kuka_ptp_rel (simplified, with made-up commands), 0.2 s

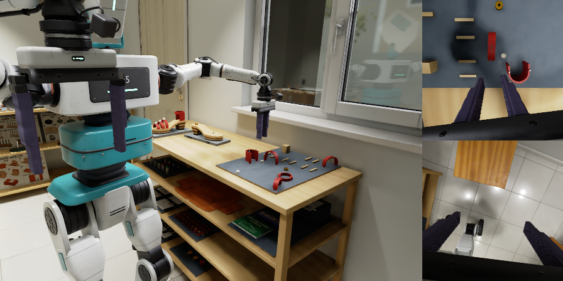R joints 128 49 -109 93 -65 99 -138, 458 -277 319, 0 0 -100, 0 -100 0, 128. L joints 67 109 -78 89 -82 81 -24, 245 664 127, 0 0 -100, -5 -100 0, 34. Torso joints 370. Base. Camera 908 -474 472, -63 73 -28, 76 66 1

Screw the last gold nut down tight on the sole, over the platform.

R: PTP_REL {A1 0.26, A2 0.06, A3 0.09, A4 0.45, A5 0.08, A6 0.07, A7 0.40}
L: PTP_REL {A1 0.05, A2 0.21, A3 -0.23, A4 -0.09, A5 0.20, A6 -0.22, A7 -0.34}
SET_base({forward 41.1, left -1.9, turn_left -5.18})
